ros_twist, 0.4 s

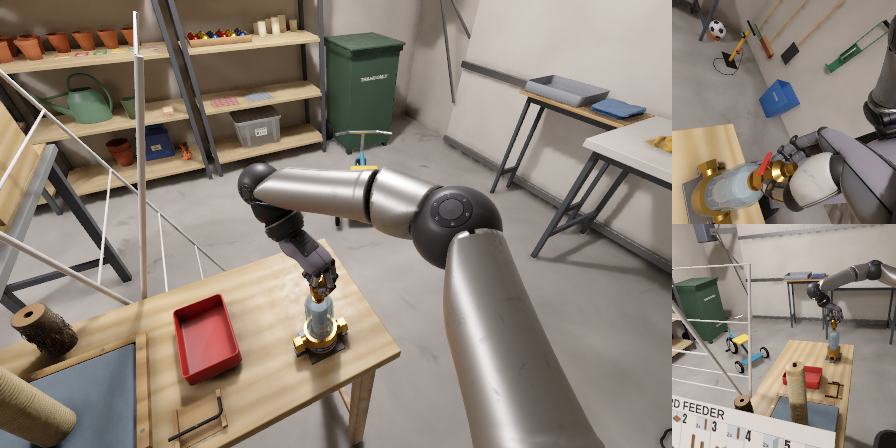R 476 -89 209, -1 0 -100, -81 -59 1, 18, tips 13 23 104, 20 54 105, 4 54 105, -8 36 47. Base. Camera 133 -24 652, 73 -21 -66, -28 -96 0

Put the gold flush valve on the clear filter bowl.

twist: {linear: {x: 0.000, y: 0.001, z: -0.019}, angular: {x: 0.00, y: 0.00, z: 0.00}}
gripper: {position: 0.003}
thumb: {thumb_x: 0.000, thumb_y: 0.000, thumb_z: 0.000}
index: {index_x: 0.000, index_y: 0.000, index_z: 0.000}
middle: {middle_x: 0.000, middle_y: 0.000, middle_z: 0.000}
ring: {ring_x: 0.000, ring_y: 0.000, ring_z: 0.000}
cmd_vel: {linear: {x: 0.000, y: 0.000}, angular: {z: 0.000}}
